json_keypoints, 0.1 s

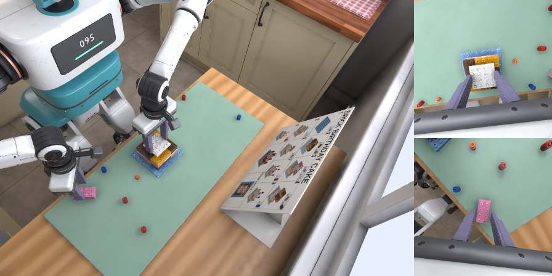R 317 -268 54, 0 -1 -100, 65 -76 0, 40. L 400 -21 88, 0 0 -100, -6 -100 0, 56. Base. Camera 723 -365 866, -22 50 -84, 82 56 12
{"right": {"points": [317.0, -266.9, 174.3, 297.7, -244.7, 54.2, 336.7, -290.3, 54.4]}, "left": {"points": [400.3, -21.1, 208.0, 397.9, -59.1, 88.0, 402.8, 17.2, 88.1]}, "base": [0.0, 0.0, 0.000]}

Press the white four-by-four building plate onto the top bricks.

{"right": {"points": [318.2, -266.6, 165.7, 298.9, -244.3, 45.6, 337.9, -290.0, 45.8]}, "left": {"points": [400.3, -21.1, 197.2, 398.6, -54.3, 77.2, 402.3, 12.3, 77.2]}}
